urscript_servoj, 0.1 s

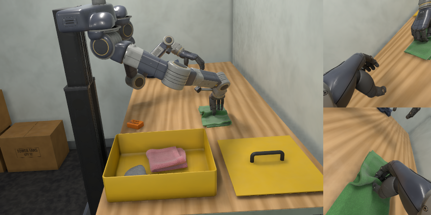R joints 14 66 -97 50 114 -49 -70, 530 21 19, 0 2 -100, -1 100 2, 7, tips 16 41 121, 21 62 124, 4 63 124, -13 61 122, -28 63 109. L joints 48 16 -13 108 44 -87 -43, 470 324 160, 24 -9 -97, -91 33 -26, 60, tips 15 -10 124, 21 -84 125, 4 -84 125, -12 -85 121, -28 -87 110. Torso joints 626. Base. Camera 325 -1381 639, -4 93 -38, 100 1 -8
servoj([0.2472, 1.1446, -1.6965, 0.8782, 1.9812, -0.8598, -1.2300]) # right
rq_move(236) # right
set_thumb([0.016, 0.041, 0.121]) # right
set_index([0.021, 0.062, 0.124]) # right
set_middle([0.004, 0.063, 0.124]) # right
set_ring([-0.013, 0.061, 0.122]) # right
set_little([-0.028, 0.063, 0.109]) # right
servoj([0.8461, 0.2720, -0.2244, 1.8772, 0.7636, -1.5108, -0.7552]) # left
rq_move(97) # left
set_thumb([0.015, -0.010, 0.124]) # left
set_index([0.021, -0.084, 0.125]) # left
set_middle([0.004, -0.084, 0.125]) # left
set_ring([-0.012, -0.085, 0.121]) # left
set_little([-0.028, -0.087, 0.110]) # left
set_torso([0.626])
set_base([0.000, 0.000, 0.0000])

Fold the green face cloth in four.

servoj([0.2457, 1.1411, -1.6953, 0.8727, 1.9817, -0.8608, -1.2346]) # right
rq_move(255) # right
set_thumb([0.016, 0.046, 0.119]) # right
set_index([0.021, 0.057, 0.123]) # right
set_middle([0.004, 0.061, 0.124]) # right
set_ring([-0.013, 0.059, 0.122]) # right
set_little([-0.028, 0.062, 0.109]) # right
set_middle([0.004, -0.083, 0.126]) # left
set_little([-0.027, -0.086, 0.110]) # left
set_base([0.000, 0.000, 0.0001])
